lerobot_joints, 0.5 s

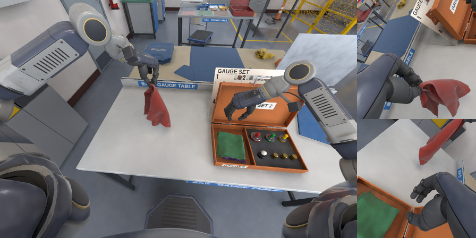R joints 57 75 -68 88 106 -90 -56, 459 -206 188, 0 0 -100, 4 100 0, 26, tips 15 26 124, 24 67 125, 6 67 125, -10 40 66, -21 39 60. L joints 52 101 -69 96 99 -73 6, 500 145 306, 1 1 -100, -75 66 0, 0, tips 12 -42 124, 20 -52 126, 6 -47 124, -10 -43 56, -22 -42 51. Torso joints 550. Base. Head 5 52. Camera 108 6 604, 61 5 -79, 9 -100 0
{"right_j1.pos": 56.6, "right_j2.pos": 75.2, "right_j3.pos": -68.5, "right_j4.pos": 88.4, "right_j5.pos": 105.6, "right_j6.pos": -90.3, "right_j7.pos": -55.9, "right_grip.pos": 27, "right_thumb_x.pos": 15.2, "right_thumb_y.pos": 26.2, "right_thumb_z.pos": 124.2, "right_index_x.pos": 23.8, "right_index_y.pos": 67.2, "right_index_z.pos": 125.3, "right_middle_x.pos": 6.4, "right_middle_y.pos": 67.4, "right_middle_z.pos": 125.3, "right_ring_x.pos": -10.0, "right_ring_y.pos": 40.3, "right_ring_z.pos": 65.9, "right_little_x.pos": -21.1, "right_little_y.pos": 39.5, "right_little_z.pos": 59.6, "left_j1.pos": 52.3, "left_j2.pos": 100.7, "left_j3.pos": -68.8, "left_j4.pos": 96.3, "left_j5.pos": 99.0, "left_j6.pos": -72.6, "left_j7.pos": 6.4, "left_grip.pos": 0, "left_thumb_x.pos": 12.4, "left_thumb_y.pos": -41.9, "left_thumb_z.pos": 123.9, "left_index_x.pos": 19.9, "left_index_y.pos": -52.0, "left_index_z.pos": 126.0, "left_middle_x.pos": 5.9, "left_middle_y.pos": -47.1, "left_middle_z.pos": 123.9, "left_ring_x.pos": -10.4, "left_ring_y.pos": -42.7, "left_ring_z.pos": 55.9, "left_little_x.pos": -21.8, "left_little_y.pos": -41.7, "left_little_z.pos": 50.6, "t1.pos": 550.1, "forward.pos": 0.0, "left.pos": 0.0, "turn_left.pos": 0.0, "pan.pos": 5.0, "tilt.pos": 52.0}

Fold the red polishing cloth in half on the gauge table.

{"right_j1.pos": 56.6, "right_j2.pos": 75.0, "right_j3.pos": -68.7, "right_j4.pos": 88.4, "right_j5.pos": 105.4, "right_j6.pos": -90.1, "right_j7.pos": -56.1, "right_grip.pos": 27, "right_thumb_x.pos": 15.3, "right_thumb_y.pos": 26.0, "right_thumb_z.pos": 124.2, "right_index_x.pos": 23.4, "right_index_y.pos": 67.7, "right_index_z.pos": 125.3, "right_middle_x.pos": 6.4, "right_middle_y.pos": 67.3, "right_middle_z.pos": 125.4, "right_ring_x.pos": -10.0, "right_ring_y.pos": 40.5, "right_ring_z.pos": 65.7, "right_little_x.pos": -21.5, "right_little_y.pos": 39.5, "right_little_z.pos": 59.0, "left_j1.pos": 51.8, "left_j2.pos": 98.9, "left_j3.pos": -59.7, "left_j4.pos": 98.1, "left_j5.pos": 98.8, "left_j6.pos": -81.6, "left_j7.pos": 7.9, "left_grip.pos": 0, "left_thumb_x.pos": 17.8, "left_thumb_y.pos": -67.2, "left_thumb_z.pos": 112.3, "left_index_x.pos": 19.5, "left_index_y.pos": -35.8, "left_index_z.pos": 119.3, "left_middle_x.pos": 4.8, "left_middle_y.pos": -37.1, "left_middle_z.pos": 118.3, "left_ring_x.pos": -10.6, "left_ring_y.pos": -43.0, "left_ring_z.pos": 55.7, "left_little_x.pos": -21.4, "left_little_y.pos": -41.6, "left_little_z.pos": 50.5, "t1.pos": 552.0, "forward.pos": -0.1, "left.pos": 0.1, "turn_left.pos": 0.0, "pan.pos": 5.0, "tilt.pos": 52.0}
